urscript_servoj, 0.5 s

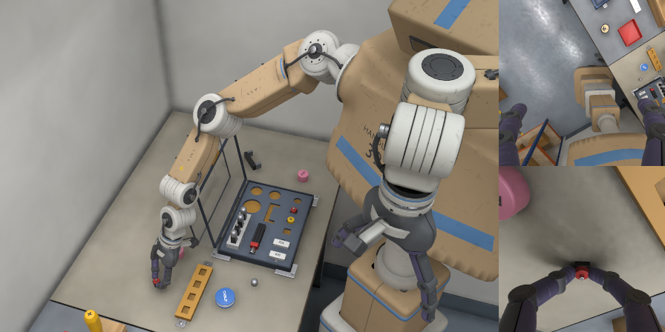R joints 42 41 -87 53 -25 -17 16, 426 -449 19, 34 -9 -94, 25 97 0, 13, tips 0 -15 147, 0 15 147. L joints 160 -8 -146 70 -62 84 -118, 378 143 666, 2 0 -100, 0 -100 0, 126, tips 0 75 146, 0 -74 147. Torso joints 711. Base. Camera 766 337 1275, -46 -53 -71, -75 66 -1
servoj([0.7363, 0.7237, -1.5216, 0.9266, -0.4290, -0.2918, 0.2867]) # right
rq_move(228) # right
set_thumb([0.000, -0.015, 0.147]) # right
set_index([0.000, 0.015, 0.147]) # right
servoj([2.7912, -0.1406, -2.5533, 1.2287, -1.0848, 1.4705, -2.0581]) # left
rq_move(0) # left
set_thumb([0.000, 0.075, 0.146]) # left
set_index([0.000, -0.074, 0.147]) # left
set_torso([0.711])
set_base([0.000, 0.000, 0.0000])

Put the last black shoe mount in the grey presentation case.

servoj([0.7495, 0.8984, -1.4962, 1.3381, -0.5087, -0.4880, 0.3624]) # right
rq_move(255) # right
set_thumb([0.000, -0.005, 0.142]) # right
set_index([0.000, -0.001, 0.141]) # right
servoj([2.7929, -0.1390, -2.5512, 1.2313, -1.0864, 1.4691, -2.0582]) # left
set_base([0.000, 0.000, -0.0002])
